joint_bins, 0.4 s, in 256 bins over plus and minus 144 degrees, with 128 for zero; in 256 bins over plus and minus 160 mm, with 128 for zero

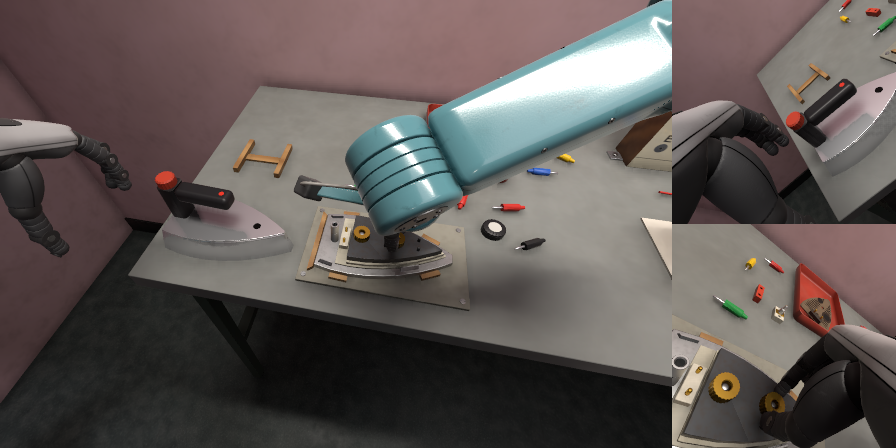R joints 125 24 -111 127 72 -96 138, 474 -122 849, -1 1 -100, 81 -59 -1, 9, tips 14 30 124, 15 63 125, 6 45 62. L joints 94 70 -59 134 75 -82 45, 480 245 937, 0 0 -100, -96 29 0, 84, tips 15 3 124, 24 -96 125, 7 -97 125. Torso joints 159. Base. Camera 213 -8 1204, 63 -7 -77, -10 -99 0

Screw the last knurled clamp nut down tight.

130 121 126 117 144 125 147 0 129 129 128 128 126 128 128 128 128 130 128 126 128 128 129 128 223 128 128 128 128 128 128 128 128 128 128 128 128 128
